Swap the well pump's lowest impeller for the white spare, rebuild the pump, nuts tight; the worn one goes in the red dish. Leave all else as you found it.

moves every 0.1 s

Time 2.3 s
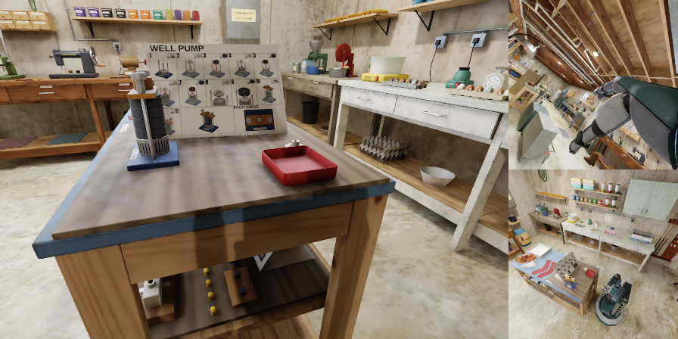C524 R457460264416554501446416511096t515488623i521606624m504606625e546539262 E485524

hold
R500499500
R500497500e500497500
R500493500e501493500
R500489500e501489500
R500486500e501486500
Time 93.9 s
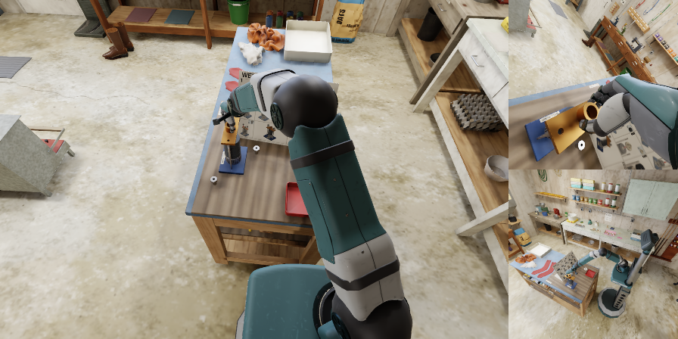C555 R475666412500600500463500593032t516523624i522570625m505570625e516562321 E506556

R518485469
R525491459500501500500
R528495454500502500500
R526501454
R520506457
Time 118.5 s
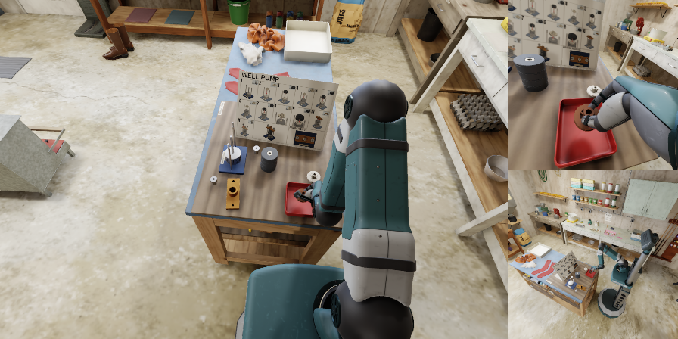C555 R544705361463588530562500578006t515532624i516561626m507544564e550572332 E506556

R500519503
R500524502
R501522501
R501517500
R501513499
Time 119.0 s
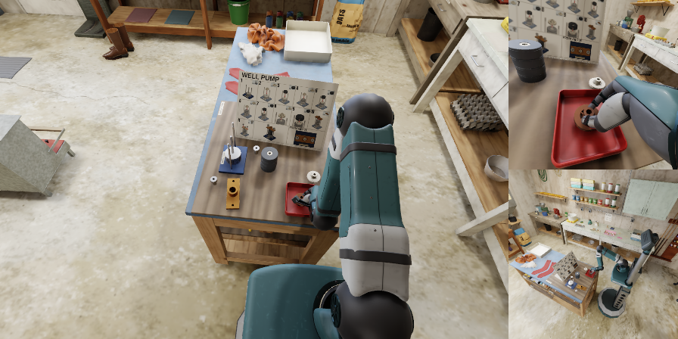C555 R544715362463588530562500578006t515532624i516561626m507544564e550583336 E506556

R500509500
R500505500
R500502500
hold
hold
Rt500503499i500497499
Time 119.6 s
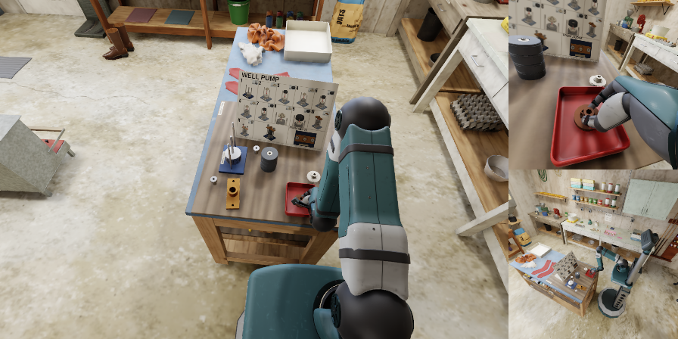C555 R544717362463588530562500578006t515532624i516561626m507544564e550586337 E506556

R500501500t500499500i500499500
Rt500498500i500502500
R501499500t500496500i500504500
R500494500t500491500i500510500m500500502
R500487500t500491500
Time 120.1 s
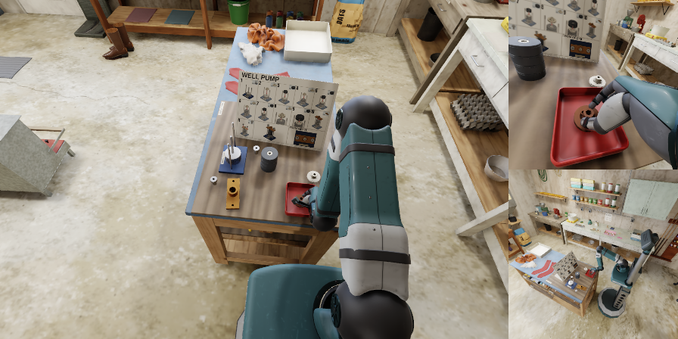C555 R544716361463588530562500578015t515526624i516568626m507544565e550585337 E506556

R500478501t500494500i500506500m499499507
R502473502499499499500t500498500i500501500m499499507
R507474510498497496500m500500506
R513480520497495493500m500500502
R520489532495492489500m500500502
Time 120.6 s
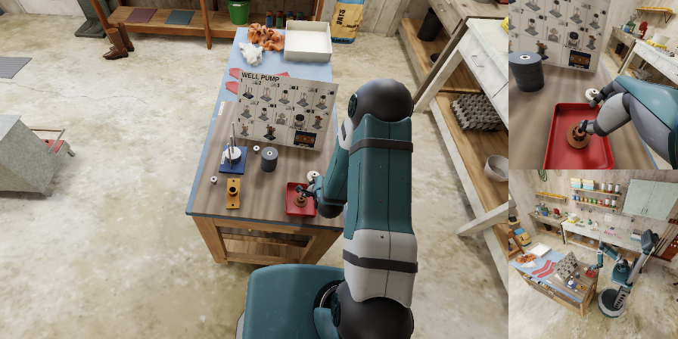C555 R548704367468591525558498581020t515522624i516571626m506543573e551571331 E506556

R526495540493489486500
R528498543492487486500
R527499540492487487500
R524500534493489489500
R519500527495491491500
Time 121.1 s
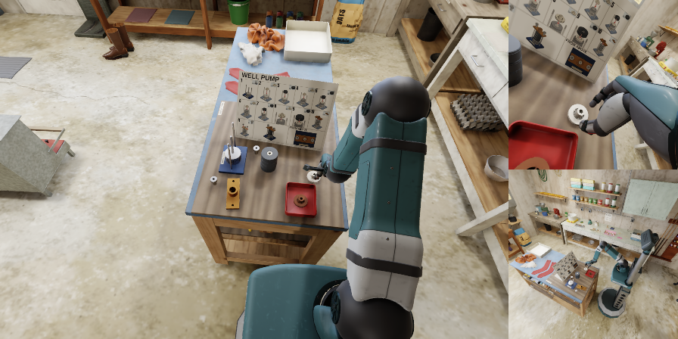C555 R562704386486599507539499592020t515522624i516571626m506543574e556569329 E506556

R514500518497494494500
R509500511498496496500
hold
hold
hold
hold
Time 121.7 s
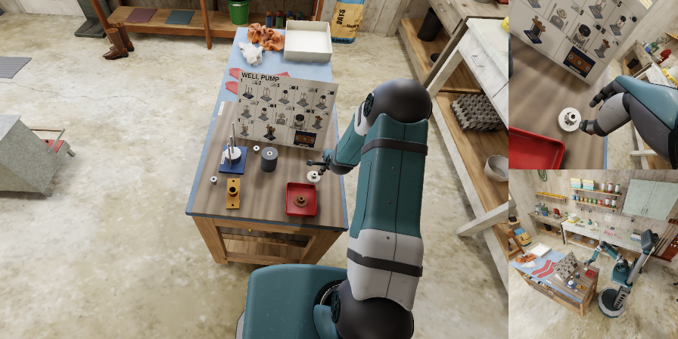C555 R565704390490599504535500594020t515522624i516571626m506543574e557570329 E506556

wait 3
R498505501500501501500
R496512502501503502500
R494520503502504504500
R492524502502505505500
R494523502
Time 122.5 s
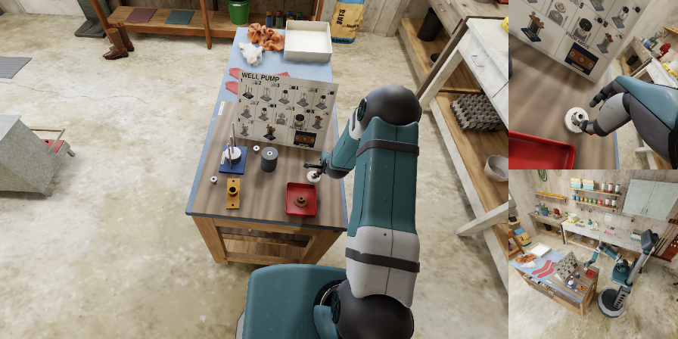C555 R563710391486599506538500592020t515522624i516571626m506543574e557576333 E506556

R497519501501502502500
R499514500
R500509500
hold
hold
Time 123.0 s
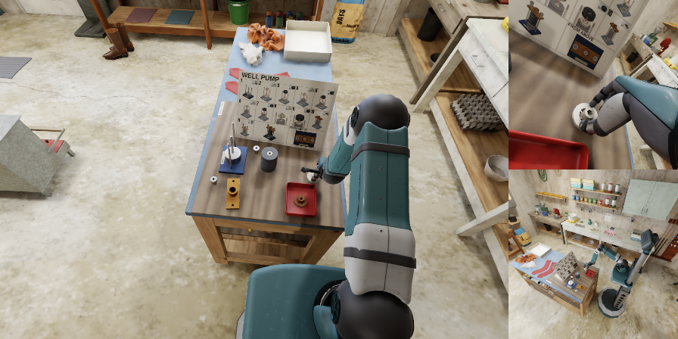C555 R562718391484598507541500591020t515522624i516571626m506543574e557583335 E506556

hold
hold
R500500500
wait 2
Rt500511500i500487500
hold
Rt500511500i500491499
Rt500504500i500495499
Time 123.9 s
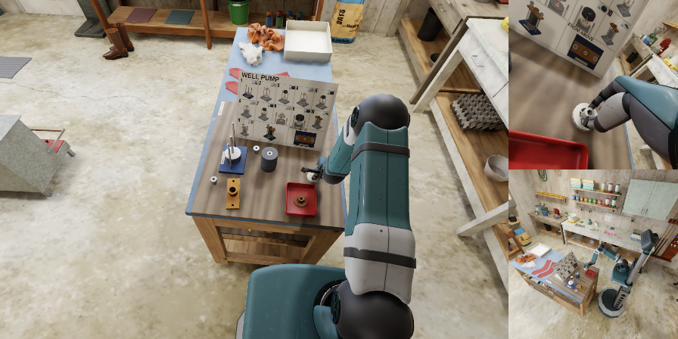C555 R562718391484598507541500591007t515531625i515561626m506543574e557582335 E506556

Rt500501499i501495498
Rt500504498i501490498m500500498
Rt501509497i502487496m500500497
Ri502489497m500500497
Rt501512497m500500497
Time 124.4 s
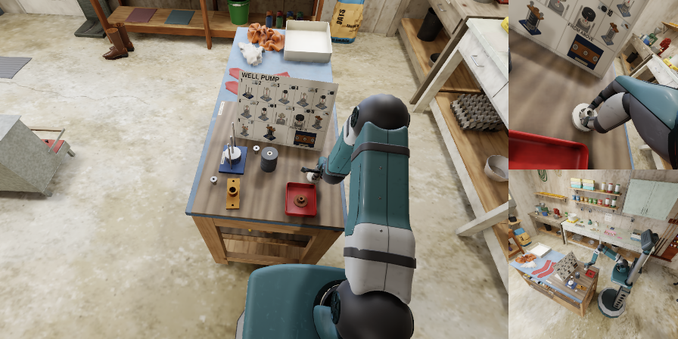C555 R562718391484598507541500591006t515530624i516558625m506543571e557582335 E506556

Rm500500497
Rm500500497
hold
Rm500500497
R500500499502506504500
R502501498506516511500
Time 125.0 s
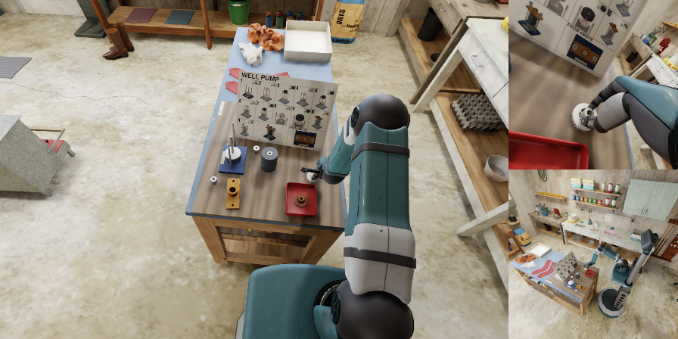C555 R561718391482598509544500590006t515530624i516559626m506544567e557583335 E506556

R503502497510522516500m500500497
R503503496513524518500
R501503496511518515500
R500502498506509508500t502510497m500501498
hold
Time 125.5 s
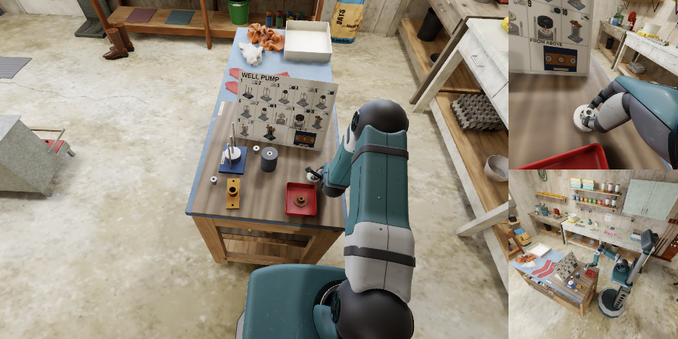C555 R562718391466588533570500571006t514531624i516559626m506544564e559587336 E506556

hold
R499501500t503508498i501492497
R498500499t501503499i500497499
Rt500499500i500501500m500500501
Rt500497500i500503500
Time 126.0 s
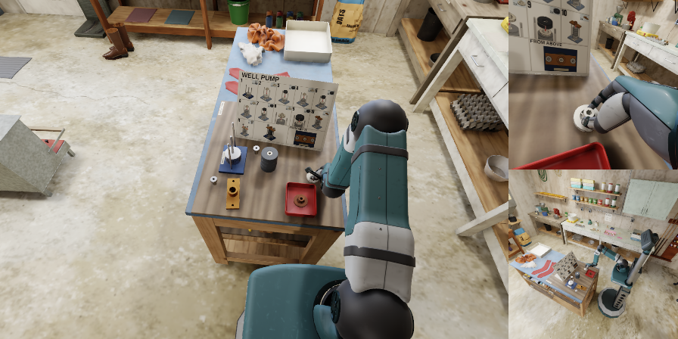C555 R561718391466588534570500571008t515530624i516561626m506545563e559587336 E506556

Rt500495500i500505500
R501500500t500490500i499512499m500498503
Ri499510499m500498505
Ri499506500m500499508
Rt501498500
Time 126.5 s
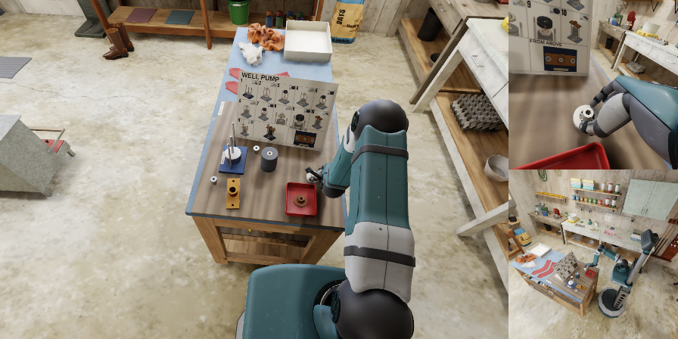C555 R562718391466588533570500571022t514520624i515572625m506543570e559587336 E506556

Rt501500500i500499500m500501506
Rm500500502
Rt500503500i500499500m500500502
Rt500506500i500495500
Rt500511500i500489500
Rt500511500i501488500m500501501
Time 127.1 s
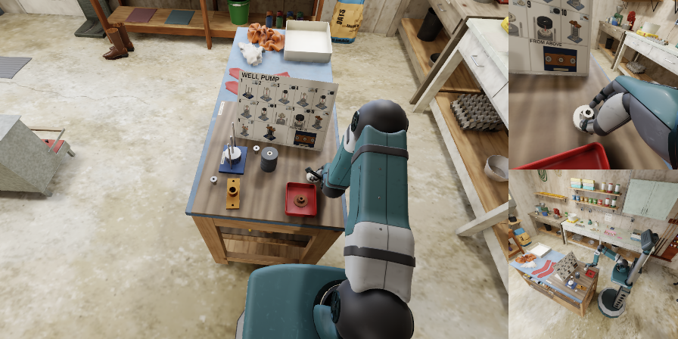C555 R562718391466588533570500571014t515525624i515567625m506543574e559587336 E506556

Rt500510500i500495500
Rt500503500i500496500
Rt500501499i500495498
Rt501505498i502489497m500500497
Rt501511496i502486495
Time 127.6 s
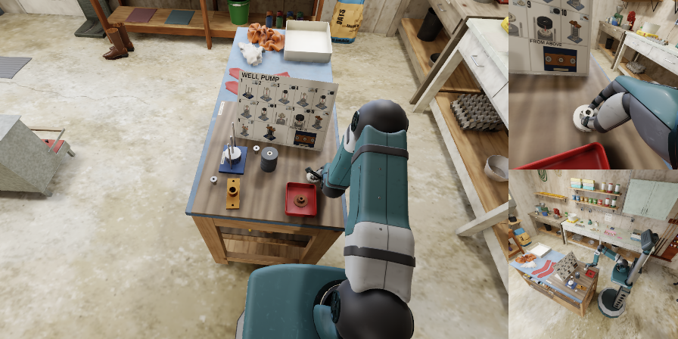C555 R562718391466588533570500571007t515530624i516560625m507544574e559587336 E506556

Ri502489496m500500497
Rt501513496i502489496m500500497
Rm500500497
Rm500500497
Rm500500497
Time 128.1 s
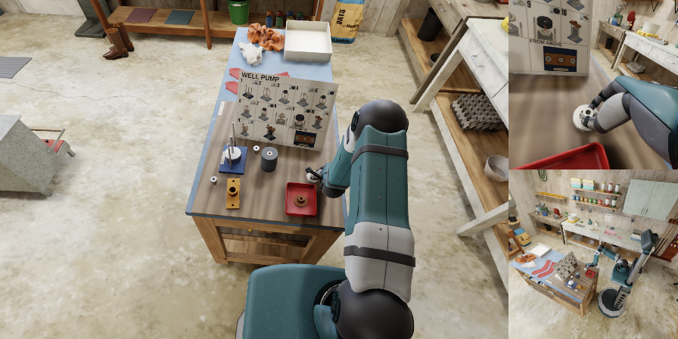C555 R562718391466588533570500571006t516531624i516559625m507544569e559587336 E506556

R500499500
R500495500m500500497
R499489500
R494479502500499500500m500500497
R487471504500497500500
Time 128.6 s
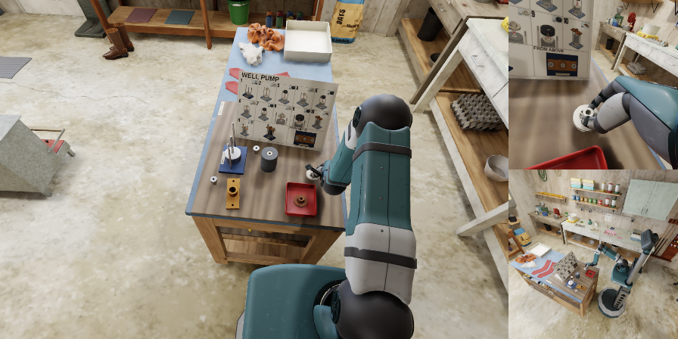C555 R560712391465588533569500572006t516531624i516559625m507544565e558582335 E506556

R477465507500495500500
R468463509500493500500m500501498
R462462511500492500500
R459464511500491500500
R457467512500491500500
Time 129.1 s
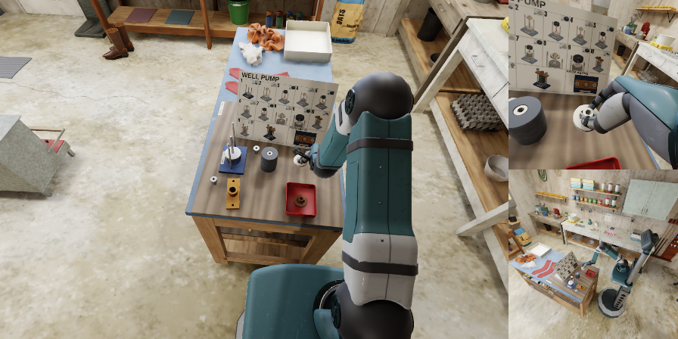C555 R545695395462588529560500580006t516531624i516559625m507545563e548567329 E506556

R455471513499491500500
R452475514499491500500
R450478514500490500500
R448480514501490500500
R448482513500491501500
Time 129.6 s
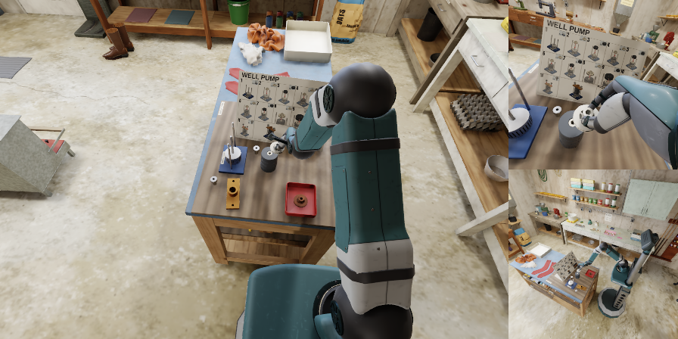C555 R521682402458588522546500589006t516531624i516559625m507545562e536559324 E506556

R448482514500491501500
R448481514500491500500
R448481514500491500500
R448482514500492500500
R449483513500492501500
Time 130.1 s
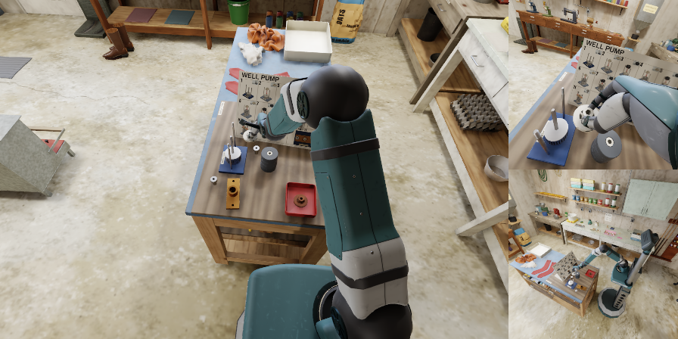C555 R492672411455588514530500595006t516531624i516559625m507545562e525558322 E506556

R451484512501493500500
R458489511501494500500
R467497508500495500500
R481508505
R491514502
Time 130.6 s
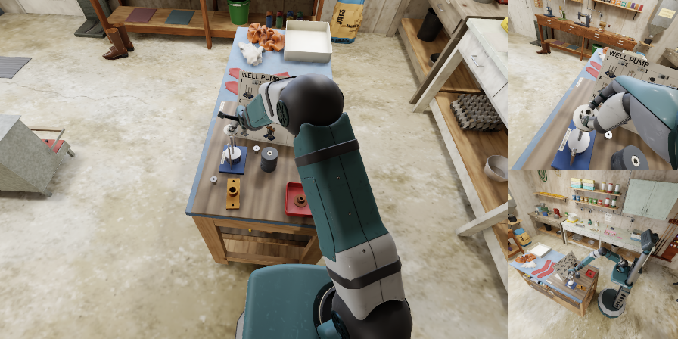C555 R476671415454588510522501598006t516531624i516559625m507545562e518562322 E506556

R497515500
R499510500
R500506499
R501502500501500500500
hold
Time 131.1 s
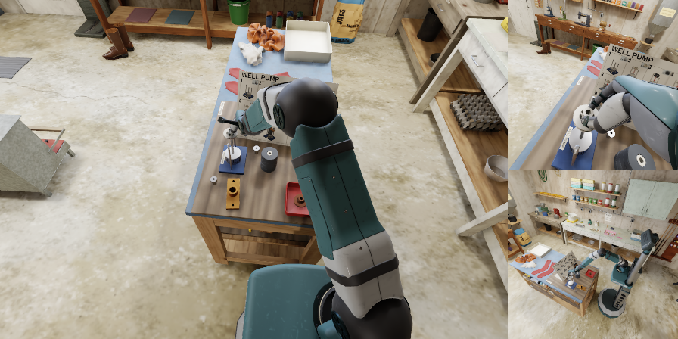C555 R475675415454588510522500598006t516531624i516559625m507545562e517566324 E506556

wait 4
R500501499
R500504498
R500507499
R500509499
R500509500
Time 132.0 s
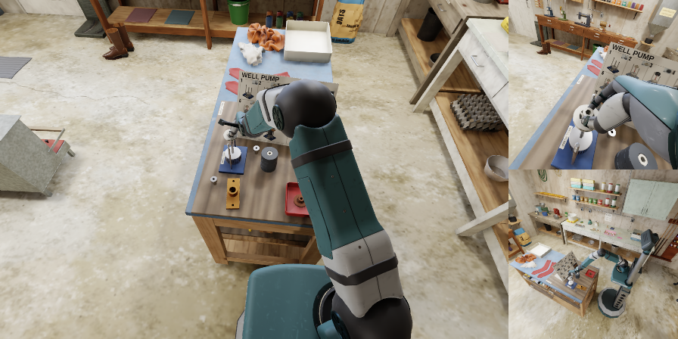C555 R475677415453588511522500598006t516531624i516559625m507545562e517567325 E506556

R500509500
R500507500
R501505499
hold
R500501499
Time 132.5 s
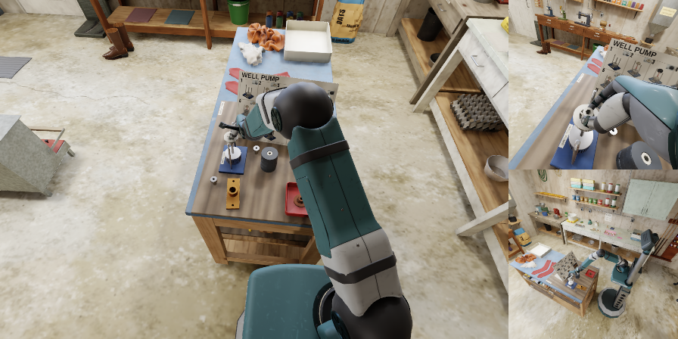C555 R475680415453588511522500598006t516531624i516559625m507545562e516569326 E506556

hold
hold
hold
R500506499
R500512499
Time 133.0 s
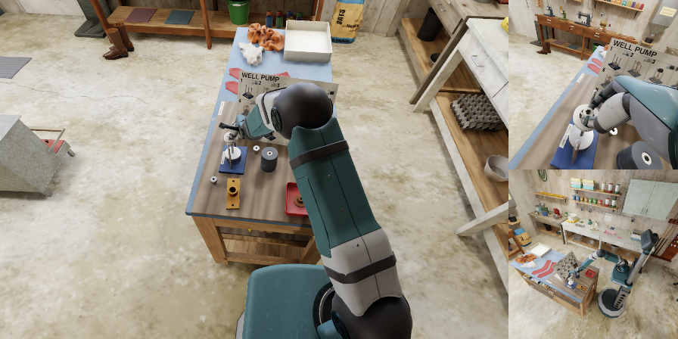C555 R475681415453588511522500598006t516531624i516560625m507545562e516570326 E506556

R499520499
R499526499
R500529499
R500530499
R500528499500500500500
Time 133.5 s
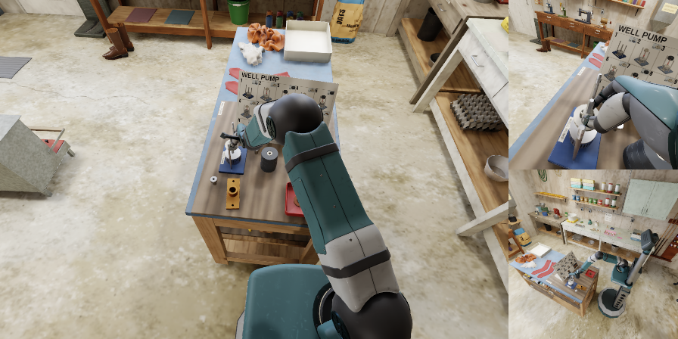C555 R475694415453588510522500598006t516532623i516560625m507545562e515579330 E506556

R500526499
R500521499t502511497
R500515499
R500510499
R500506499
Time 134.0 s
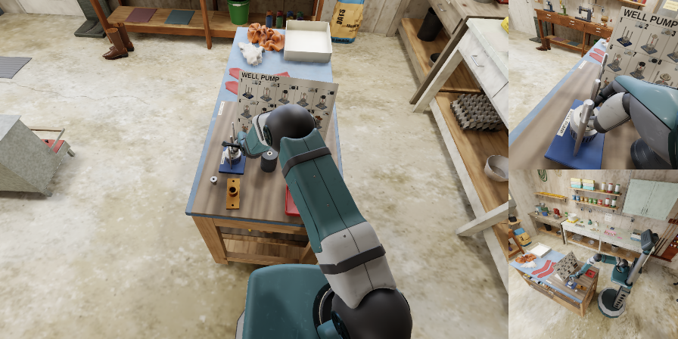C555 R475703415453588510522500598006t516532623i516560625m507545562e514587333 E506556

hold
R500501500
hold
R501500500
hold
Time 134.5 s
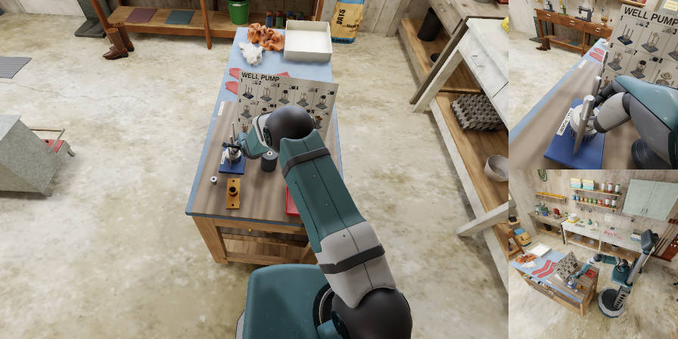C555 R475704415454588510522500598006t516532624i516560625m507545562e514587333 E506556

hold
hold
R500501499t500505499i500493498
Rt500501500i500499500
Rt500498500i500502500
R500499499t500496500i500504500
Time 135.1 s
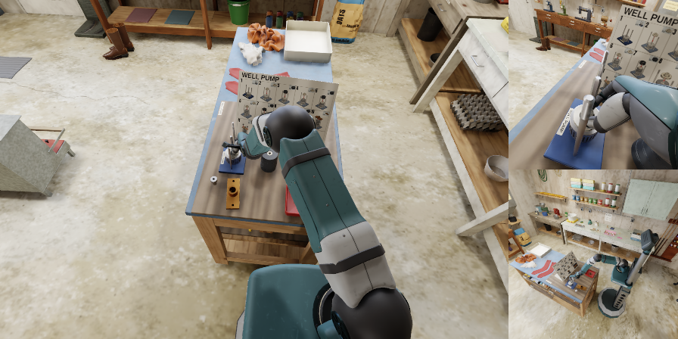C555 R475704415453588511522500598007t516531624i516561626m507545562e514587333 E506556

R500491500t500491500i500510500m500500502
R500481500t499493500i499510499m500497504
R500468500i499507500m500498508
R500458500i499502500m500498508
R500453501m499500506
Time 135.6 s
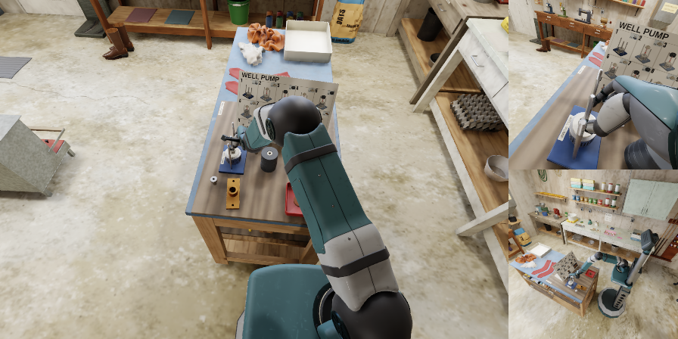C555 R475692415453588511522500598019t516523624i515572625m507543570e515578330 E506556

R500454500i500499500m499501504
R501458498501498498500m500501502
R503463496503495495500m500501502
R507476491507488489500
R510490485512481483500
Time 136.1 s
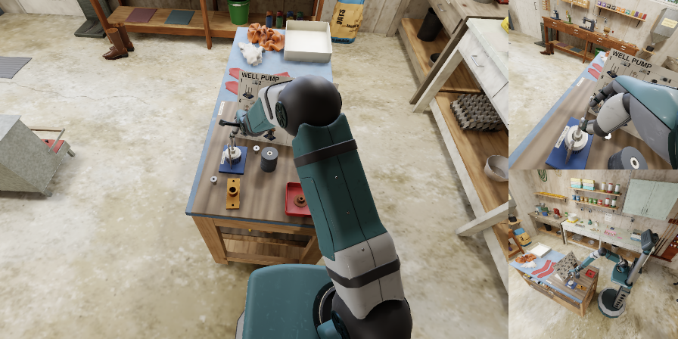C555 R477673413459591512513493599020t515523624i515572625m506543574e518563323 E506556

R513501481516477477500
R514507478518475474500
R515512477519474472500
R516516476520475471500
R516522476520476471500
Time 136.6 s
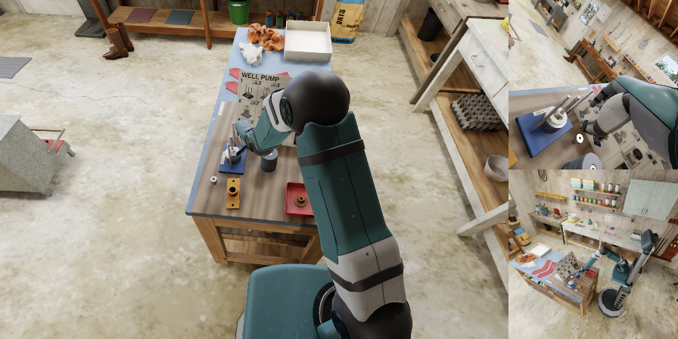C555 R486677402495595532461469587020t515523624i515572625m506544574e519559320 E506556

R516528476520477470500
R517537476520478469500t500500501
R518542477520480469500
R518545477520481469500
R517544478520483470500
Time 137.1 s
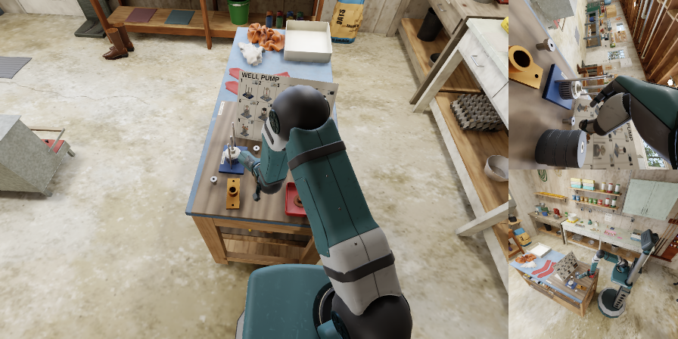C555 R496695391524571566418478553020t515523625i515572625m506544574e515574328 E506556

R515538481517486474500
R513530486514490479500
R509520491510493486500
R506513494506496491500
R503506497
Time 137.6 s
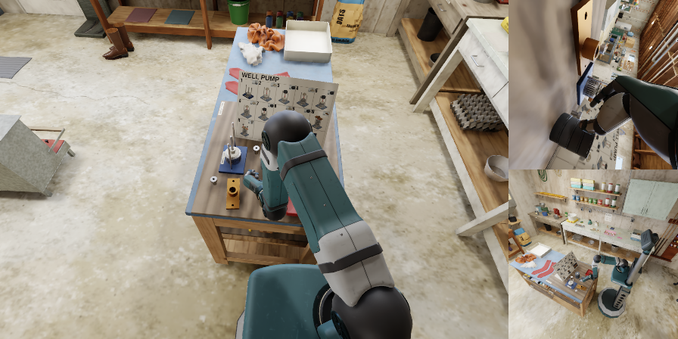C555 R502707385531545584406499535020t515523625i515572625m506544574e513592334 E506556

hold
R501500500500500500500
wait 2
Rt500496500i500505501m500500504
Rt499486502i501516502m499505523
Rt500474500i502523501m498528544
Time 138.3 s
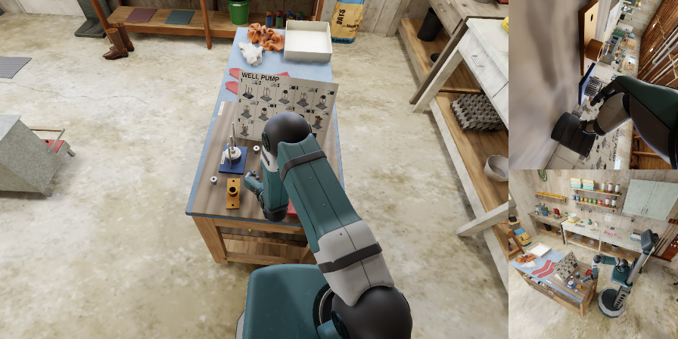C555 R502708385531544584406500535026t515519625i515577627m506543580e513593334 E506556

Rt500470498i503527498m496552545
Rt500477497i506520497m499553529
Rm500539509
Ri503504499m501519501
hold
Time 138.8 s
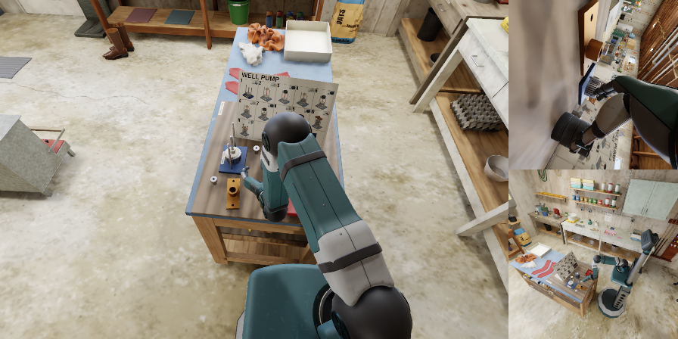C555 R502708385531544584406500535096t515488623i521605624m504603626e513593334 E506556

Rm500503499
R500500501t500507501i500495501m500496499
R502503505500501500500
R505507510t500506501i500494501m500495500
R508512517500503500500t500504501m500499500
